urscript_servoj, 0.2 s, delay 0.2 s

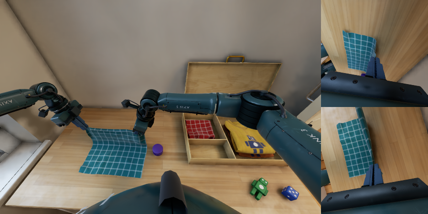R joints 81 4 -96 83 -98 60 -8, 439 136 873, 6 37 -93, 100 -4 5, 2. L joints 81 73 -95 89 -74 72 101, 444 391 876, 0 -31 -95, 100 0 0, 2. Torso joints 388. Base. Head 4 42. Camera 113 6 1323, 74 5 -67, 7 -100 0
servoj([1.4052, 0.0642, -1.6771, 1.4409, -1.7125, 1.0527, -0.1433]) # right
rq_move(249) # right
servoj([1.4167, 1.2725, -1.6597, 1.5520, -1.2918, 1.2541, 1.7692]) # left
rq_move(250) # left
set_torso([0.388])
set_base([0.000, 0.000, 0.0000])
set_head([0.0700, 0.7323])

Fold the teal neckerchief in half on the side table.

servoj([1.3966, 0.0684, -1.6913, 1.4744, -1.7391, 1.0417, -0.1054]) # right
rq_move(243) # right
servoj([1.4010, 1.2988, -1.6649, 1.5882, -1.3005, 1.2315, 1.7740]) # left
rq_move(243) # left
set_head([0.0685, 0.7323])
